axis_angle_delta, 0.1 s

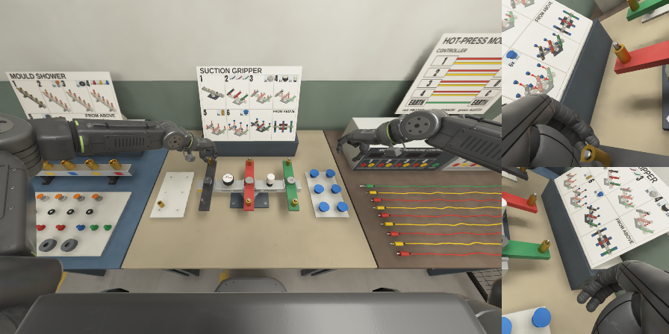R 508 -328 224, 0 1 -100, 77 64 0, 40, tips 13 13 105, 20 65 105, 5 66 105, -8 33 55, -18 32 50. L 564 161 136, 0 0 -100, -70 71 0, 11, tips 12 -26 104, 20 -50 105, 6 -50 105, -8 -36 47, -18 -35 43. Base. Head 0 52. Camera 129 -1 645, 61 0 -79, 0 -100 0

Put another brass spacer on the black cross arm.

right position: 0.0 0.0 0.0; rotation: -0.29 0.02 0.96 0.1; gripper: 4.0; thumb: 0.0 0.0 0.0; index: 0.0 0.1 0.0; middle: 0.0 0.0 0.0; ring: 0.0 0.0 -0.1; little: 0.0 0.0 0.0
left position: 0.0 0.0 -0.8; gripper: 0.0; thumb: 0.1 -1.1 -0.3; index: -0.1 0.5 -0.1; middle: 0.0 0.6 -0.3; ring: 0.0 0.1 0.0; little: 0.0 0.0 0.0
base: 0.0 0.0 0.0
head: 0.1 -0.1
